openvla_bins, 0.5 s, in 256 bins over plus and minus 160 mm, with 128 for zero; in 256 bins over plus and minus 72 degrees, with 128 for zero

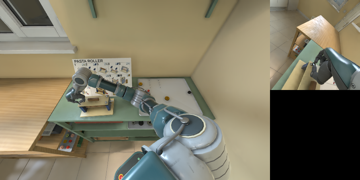R -356 79 577, 2 66 75, -100 6 -3, 3, tips 18 33 107, 19 58 108, 6 45 65, -10 41 58, -22 41 52. Base. Head -39 50. Camera 618, 0 -64 -77

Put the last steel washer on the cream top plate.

127 131 127 128 128 128 0 128 128 128 128 128 128 128 128 128 128 128 128 128 128 128 128 128 128 128 128
